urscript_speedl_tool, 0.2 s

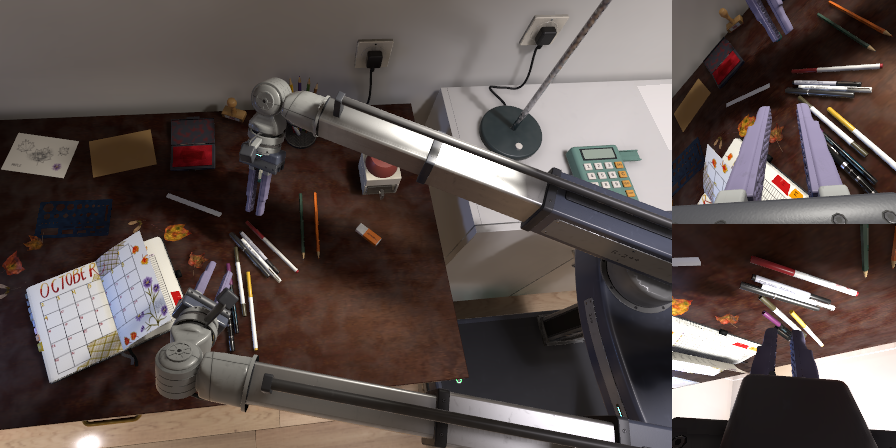R -105 874 415, -16 81 -57, 91 -11 -41, 13. L -157 828 255, 5 62 79, 81 43 -39, 24. Camera 991, 7 91 40, 100 -7 0

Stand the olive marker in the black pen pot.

speedl(in_tool([-0.166, -0.026, 0.038, -0.70, -0.33, -1.02]), a=5) # right
rq_move(215) # right
speedl(in_tool([0.000, 0.000, 0.000, 0.00, 0.00, 0.00]), a=5) # left
rq_move(177) # left
